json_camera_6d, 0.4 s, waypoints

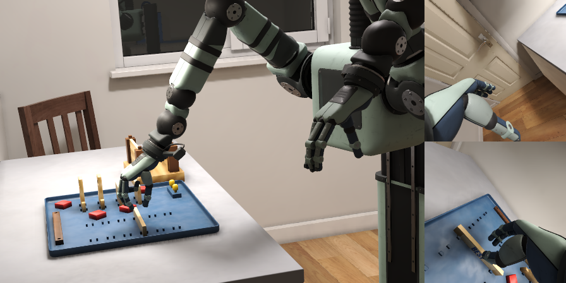R -174 145 1653, 7 98 21, -97 12 -23, 20, tips 12 23 105, 20 56 105, 5 56 105, -8 34 56. L 197 26 1137, 7 97 22, 86 -17 48, 81, tips 13 10 103, 18 -89 104, 3 -89 105, -11 -90 102. Base. Camera 554, -7 -97 -22
{"right": {"position": [-0.174, 0.145, 1.653], "rotation": [0.249, 0.186, -0.950, -0.966, 0.115, -0.231], "gripper": 0.020, "thumb": [0.012, 0.023, 0.105], "index": [0.020, 0.056, 0.105], "middle": [0.005, 0.056, 0.105], "ring": [-0.008, 0.034, 0.056]}, "left": {"position": [0.197, 0.026, 1.137], "rotation": [-0.501, -0.159, 0.851, 0.863, -0.168, 0.477], "gripper": 0.081, "thumb": [0.013, 0.010, 0.103], "index": [0.018, -0.089, 0.104], "middle": [0.003, -0.089, 0.105], "ring": [-0.011, -0.090, 0.102]}, "base": [0.000, 0.000, 0.000]}

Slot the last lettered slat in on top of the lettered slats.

{"right": {"position": [-0.173, 0.175, 1.663], "rotation": [0.244, 0.195, -0.950, -0.968, 0.110, -0.226], "gripper": 0.020, "thumb": [0.012, 0.023, 0.104], "index": [0.020, 0.056, 0.105], "middle": [0.005, 0.055, 0.105], "ring": [-0.008, 0.034, 0.055]}, "left": {"position": [0.197, 0.026, 1.137], "rotation": [-0.501, -0.158, 0.851, 0.863, -0.168, 0.477], "gripper": 0.081, "thumb": [0.013, 0.010, 0.103], "index": [0.018, -0.089, 0.104], "middle": [0.003, -0.089, 0.105], "ring": [-0.011, -0.090, 0.102]}, "base": [0.000, 0.000, 0.000]}
